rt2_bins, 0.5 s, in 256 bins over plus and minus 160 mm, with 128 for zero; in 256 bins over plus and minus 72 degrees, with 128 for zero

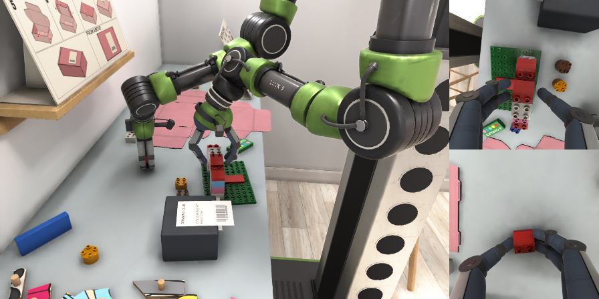R 508 -95 767, 0 0 -100, -31 95 0, 27, tips 0 -23 144, 12 22 146, -12 22 146. L 302 0 848, -7 -1 -100, 98 18 -7, 43, tips 0 30 145, 12 -30 147, -12 -30 146. Base. Camera 254 698 1281, 3 -86 -50, -100 -6 3

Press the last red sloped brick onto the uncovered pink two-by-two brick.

0 128 128 128 128 128 128 230 128 125 129 128 131 129 128 131 129 128 128 161 129 123 128 166 128 129 128 128 128 128 128 128 128 128 128 128
